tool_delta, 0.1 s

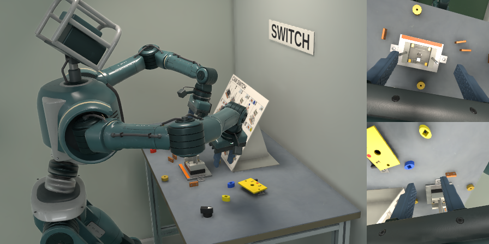R 87 660 1374, -17 92 35, -91 -1 -42, 41. L -11 622 1583, -32 94 -9, -26 0 97, 94. Base. Camera 1586, -2 35 94, 100 7 0

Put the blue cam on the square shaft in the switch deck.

R490465547498490493500 L508542495499498503500 B500500500
